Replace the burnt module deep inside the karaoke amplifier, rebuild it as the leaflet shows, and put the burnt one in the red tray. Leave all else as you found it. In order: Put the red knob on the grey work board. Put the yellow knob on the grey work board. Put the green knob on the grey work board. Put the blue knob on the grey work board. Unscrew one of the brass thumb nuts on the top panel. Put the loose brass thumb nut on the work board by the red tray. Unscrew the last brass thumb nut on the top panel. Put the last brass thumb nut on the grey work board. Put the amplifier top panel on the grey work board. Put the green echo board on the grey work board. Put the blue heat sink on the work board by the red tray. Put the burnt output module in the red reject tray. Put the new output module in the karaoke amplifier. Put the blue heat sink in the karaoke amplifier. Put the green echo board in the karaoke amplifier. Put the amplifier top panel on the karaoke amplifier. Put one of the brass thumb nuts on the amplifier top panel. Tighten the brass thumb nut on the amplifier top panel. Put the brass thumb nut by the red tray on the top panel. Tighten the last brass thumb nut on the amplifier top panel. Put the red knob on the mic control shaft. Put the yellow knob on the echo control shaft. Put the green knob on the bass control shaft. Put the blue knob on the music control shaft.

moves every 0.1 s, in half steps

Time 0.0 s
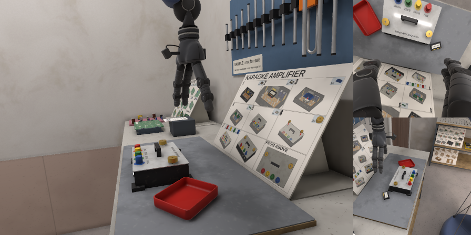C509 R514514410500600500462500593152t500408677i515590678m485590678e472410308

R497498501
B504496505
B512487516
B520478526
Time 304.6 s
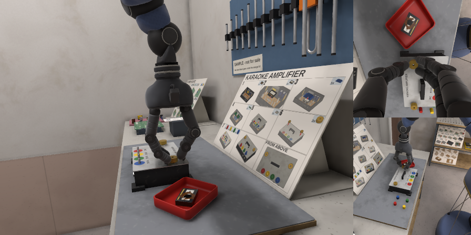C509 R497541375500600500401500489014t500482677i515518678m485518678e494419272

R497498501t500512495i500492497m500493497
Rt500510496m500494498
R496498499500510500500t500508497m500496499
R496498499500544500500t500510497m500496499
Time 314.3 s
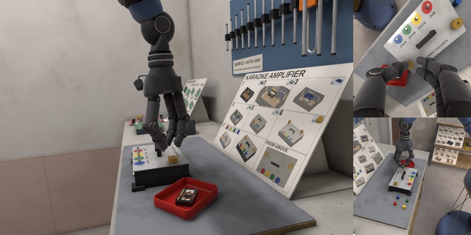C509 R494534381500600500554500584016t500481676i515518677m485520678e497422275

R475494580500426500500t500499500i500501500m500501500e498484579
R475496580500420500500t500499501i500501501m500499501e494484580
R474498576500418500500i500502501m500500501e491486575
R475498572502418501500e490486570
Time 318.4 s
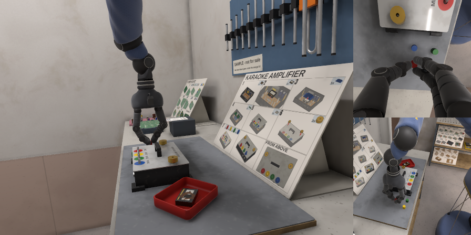C509 R476545439500600500402500479001t500488676i515512678m485512679e482413337

R492442447e490462440
R487450429t500510496i500493497m500491496e498468426
R487464416t500512495i500492497m500490496e504476420
R485478414t500513494i500491496m500489495e506484420
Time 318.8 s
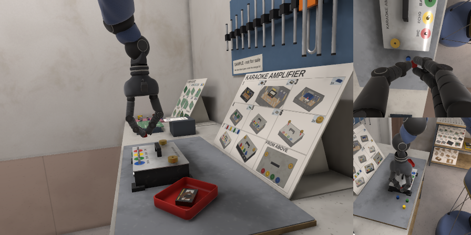C509 R474535423500600501402500479001t500488676i515511678m485512679e481405320

R486488418i500490496e507490425
R489496429t500513494e509496440
R490502444m500489495e508500454
R492508464t500511495i500492497m500490496
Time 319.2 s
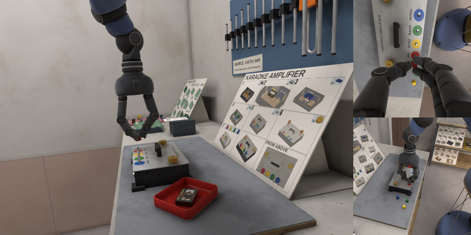C509 R472534407500600501402500479000t500489676i515511678m485512678e482403306

R495512482t500510496i500494497m500491497
R495510494t500509496m500492497
R496508499
hold
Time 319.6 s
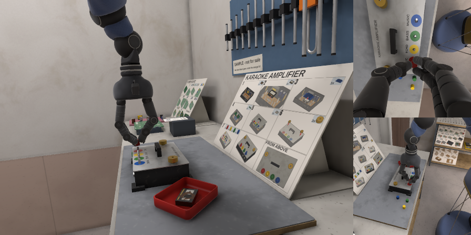C509 R471536405499600500402500479000t500489676i515511678m485512679e484404304

R497502501
R497500501
hold
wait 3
R499498502
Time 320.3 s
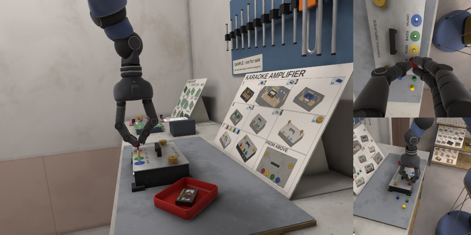C509 R471537405499600500402500479000t500489676i515511677m485512679e484404305

R501500504501502498500
R499504504
R497506501
R498506499
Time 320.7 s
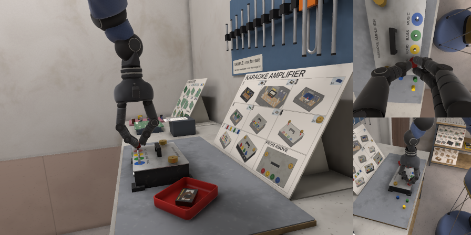C509 R472539405500600500402500480000t500489676i515511677m485512679e484405305

R498506499
R497504501
hold
hold
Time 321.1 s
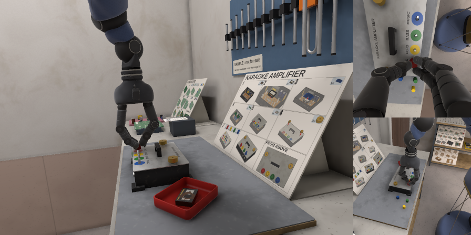C509 R472540405500600500402500480000t500489676i515511677m485512679e485405306

hold
R497504501
R497512501
R498516499
R498516499t500510496
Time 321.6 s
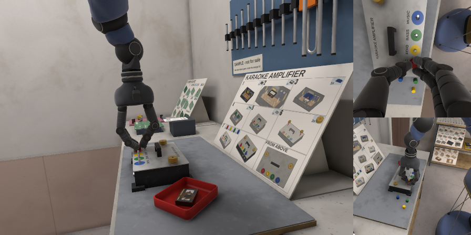C509 R472541405500600501402500480000t500488676i515511677m485512678e486406306

R498516499t500512495i500493497m500490496
Rt500513494i500492497m500489496
Ri500491497
hold
hold
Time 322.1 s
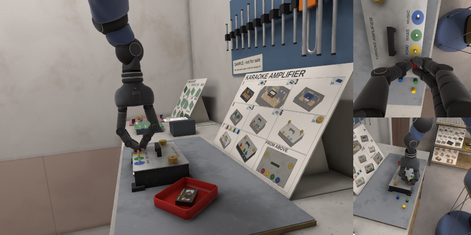C509 R472541405500600501402500480000t500489676i515510676m485511678e486407306

R497504501t500508497i500496499m500494498e498498506
R497498501t500498499i500503500m500502499
R496498501t500491501i500508501m500507500
Rt500491501i500508501m500507500
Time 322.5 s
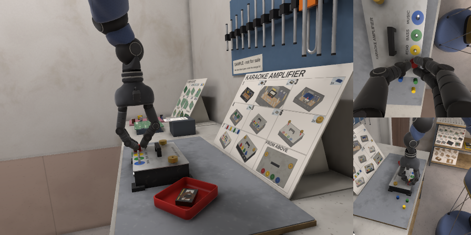C509 R472541405500600501402500480003t500487676i515512677m485513678e485406306

Rt500492501i500508502m500507501
R498494499t500497500
R498486499i500501500m500501500
R497478503i500499500
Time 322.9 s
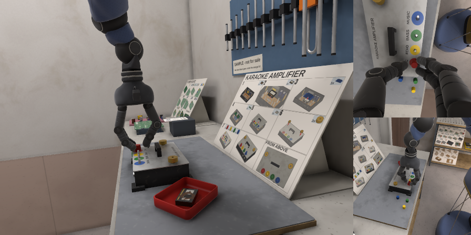C509 R472540405500600501402500480019t500479676i515520678m485520678e485405306

R493474515m500499500
R488472530
R483482555
R478494575e486500571
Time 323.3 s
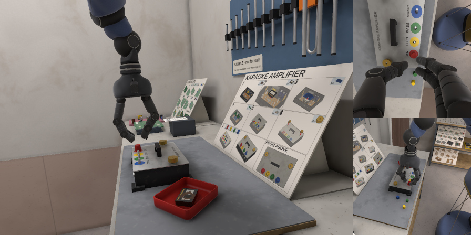C509 R470535412500600501402500480018t500479676i515519678m485519678e483404311

R473504586e484504585
R470508587e487514586
R474518582e493522582
R477526572
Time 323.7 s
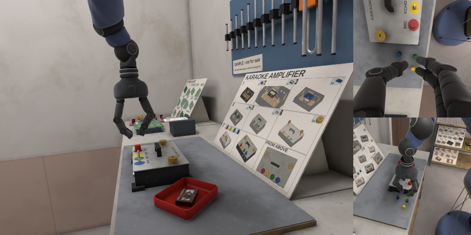C509 R464538431500600500402500480018t500479676i515519678m485519678e479405330

R483532555
R489536536
R493532517
R496524507
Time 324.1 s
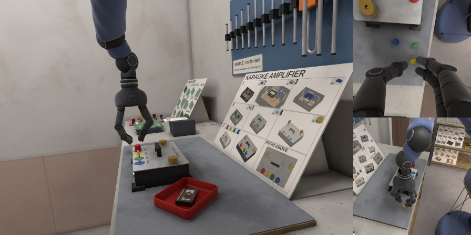C509 R462545439500600500402500480018t500479676i515519678m485519678e479411341

R497512501
R498506499
hold
R497500501
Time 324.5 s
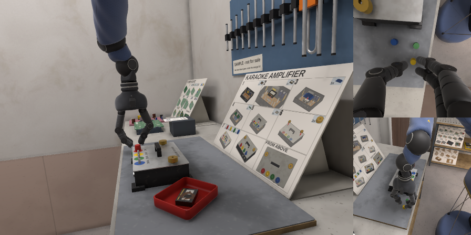C509 R462547440500600500402500480018t500479676i515519678m485519678e480412341

hold
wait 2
R500504500
R500510500
R499516502e503508509
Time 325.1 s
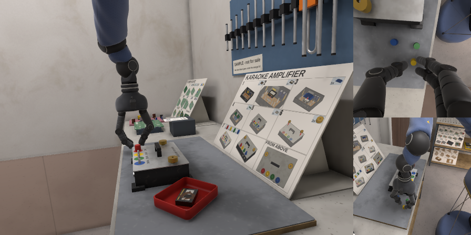C509 R462549440500600500402500480018t500479676i515519678m485519678e481413342

R499518502t500504500i500496500m500496500
R497516501i500495500m500495500
R497512501t500504500i500495500m500495500
Rt500504500i500495500m500495500
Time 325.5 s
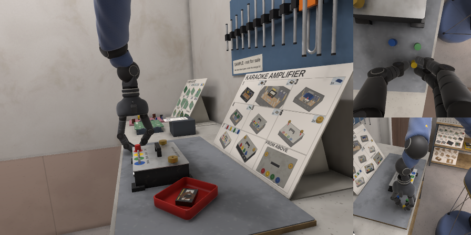C509 R462553440500600500402500480011t500482676i515516678m485515678e481415343

Rt500504500i500495500m500495500
Rt500504500i500494500m500495500
Rt500499500i500494500m500499500
Rt500505498i500496498m500496498
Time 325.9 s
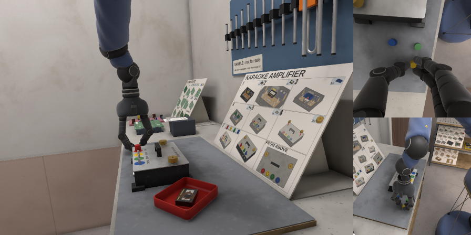C509 R462553440500600500402500480005t500484677i515511679m485512679e481415343

Rt500511495i500493496m500493496
Ri500495496
R498488499i500494497m500494498
R498476499i500493497m500494498
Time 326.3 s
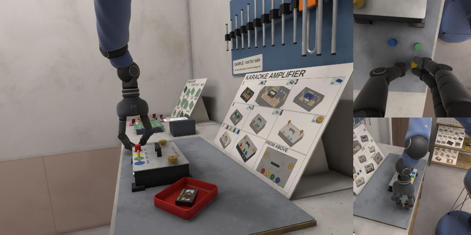C509 R462552440500600500402500480001t500487676i515511678m485509677e481414343

R498464493i500492497
R500454485m500494498
R506446468e490470457
R510446449t500509497i500491497e493466441
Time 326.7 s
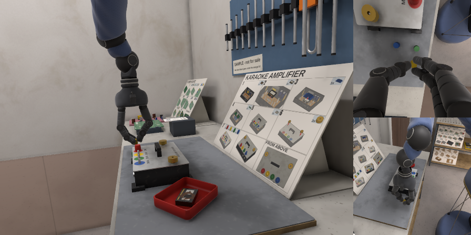C509 R463543436500600501402501480001t500487676i515511678m485509677e480409336

R513452431t500510496m500493497e503472425
R517464419e509480419
R520476412t500511495i500490496m500492497e510486415
R520482412t500512494m500491496e510490415
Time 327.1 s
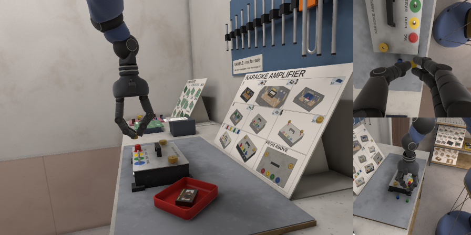C509 R467535418500600501402501480000t500487676i515510678m485509677e481403317

R518490417i500489495e510496421
R516494423t500512495e508498427
R514498435
R510502449
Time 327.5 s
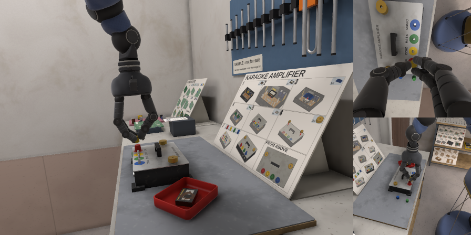C509 R471534401500600501402500480000t500487676i515510678m485509677e483402300

R504508468
R502510482
R500510494
R498506499
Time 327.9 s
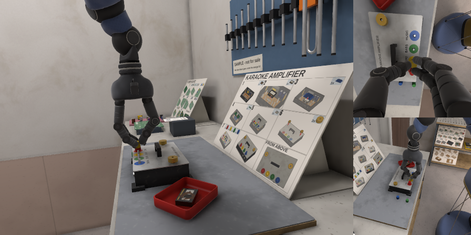C509 R473536396500600501402500480000t500487676i515510678m485509677e484404296

R497504501498500499500
R498502499
hold
hold
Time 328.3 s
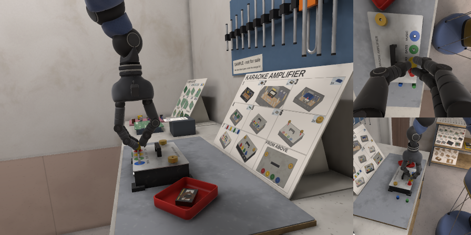C509 R473537396500600500402500480000t500487676i515510678m485509677e484404296

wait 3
R499500502
R501502504
R499504504
R497506501
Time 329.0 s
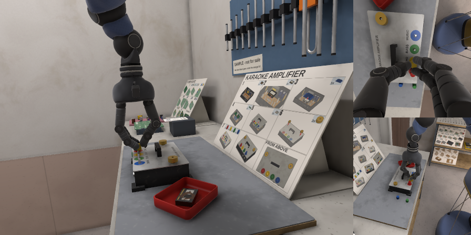C509 R473538396500600500402500480000t500487676i515510678m485509677e485404297

R498506499
R498506499
hold
R497500501
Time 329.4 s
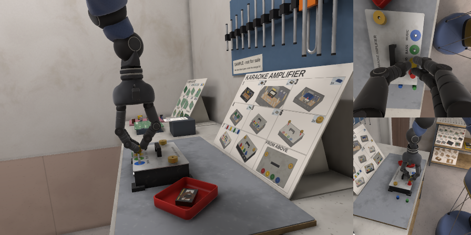C509 R473539396500600500402500480000t500487676i515510678m485508677e486405297

hold
hold
R498506499
R498512499e505506504
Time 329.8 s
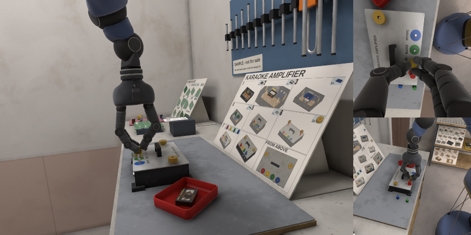C509 R473540396500600500402500480000t500487676i515510678m485508677e486406298

R497514501e505506506
R497516501
hold
hold
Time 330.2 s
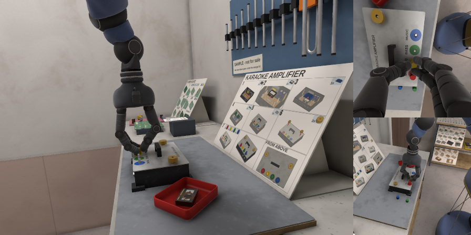C509 R473541396500600500402500480000t500487676i515510677m485508676e486406299

R498504499i500490496
R498498499t500507497i500495498m500497499
R498498499t500499499i500503499m500505500
Rt500493501i500508501m500510502
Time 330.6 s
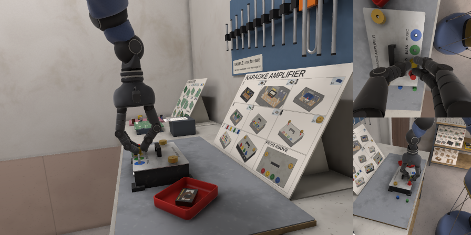C509 R473541396500600500402500480003t500486675i515512677m485511677e486406298

Rt500492501i500508500m500510501
R496496501t500493501i500508501m500510502
R497484501t500497501i500504501
R496474505i500501500m500501500
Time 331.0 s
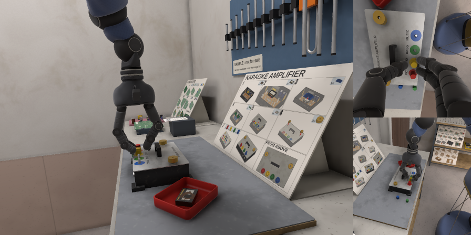C509 R473539396500600500402500480019t500479677i515520678m485521678e485405298

R489470522i500499500m500499500
R484474545t500501500m500498500e487488536
R475486572e488494565
R468500588500498500500e492504586
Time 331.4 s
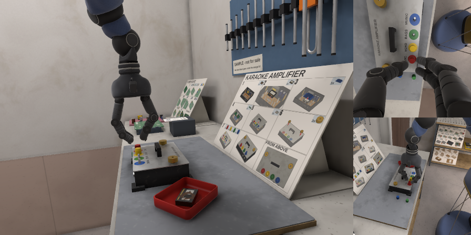C509 R469535408500600500402500480017t500480677i515519678m485519678e482403306

R468514595e495512595
R469522591e498520592
R473532571e503526576
R481540546e510530556
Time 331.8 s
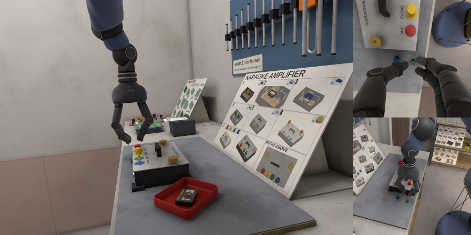C509 R463542426500600499402500479017t500480677i515519678m485519678e481406326

R490538524e513528533
R495528509e512520516
R497516503
R497508501
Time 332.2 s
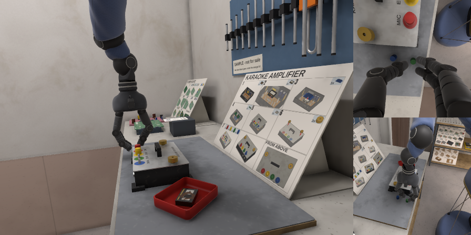C509 R463547428500600500402500480017t500480677i515519678m485519678e482410332

hold
hold
hold
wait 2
R498504499
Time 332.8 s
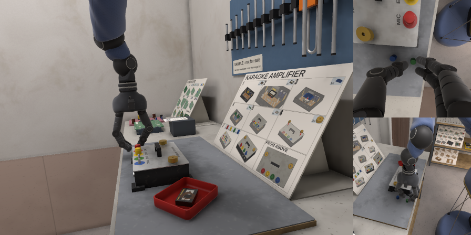C509 R463548428500600500402500479017t500480677i515519678m485519678e483410332

R500510500
R501516503
R499518502t500505500i500496500m500495500
R498516499t500506500i500495500
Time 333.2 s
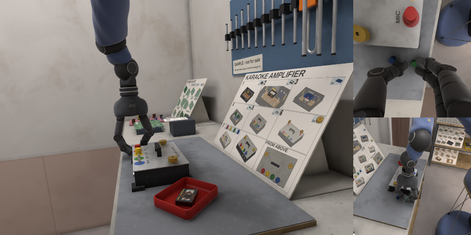C509 R463552428500600500402500479013t500482677i515517678m485517678e484412333

R498512499t500506500i500495500m500494500
R497506501t500506500i500495500m500494500
Rt500506500i500495500m500494500
Rt500501500i500495500m500494500
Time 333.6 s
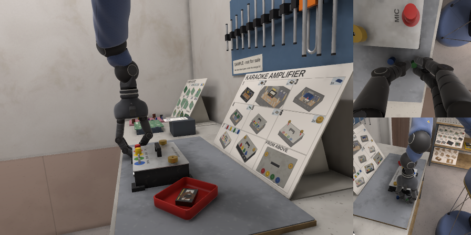C509 R463553428500600500402500479004t500487678i515513679m485512679e485413333

Rt500500499i500494499m500494499
Rt500506498i500496499m500496498
Rt500512495i500493497m500493496
R500498500t500517493i500490495m500489495
